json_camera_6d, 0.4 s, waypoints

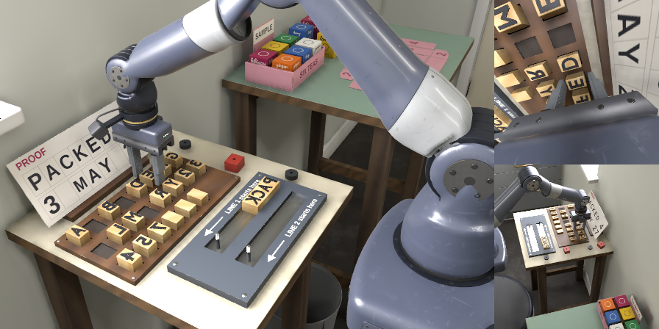R -194 19 990, 1 82 57, -86 -28 42, 44. Base. Camera 607, -1 -82 -57
{"arm": {"position": [-0.194, 0.019, 0.990], "rotation": [-0.503, 0.501, -0.704, -0.864, -0.279, 0.419], "gripper": 0.044}, "base": [0.000, 0.000, 0.000]}

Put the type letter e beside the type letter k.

{"arm": {"position": [-0.194, 0.019, 0.990], "rotation": [-0.503, 0.501, -0.704, -0.864, -0.280, 0.418], "gripper": 0.025}, "base": [0.000, 0.000, 0.000]}
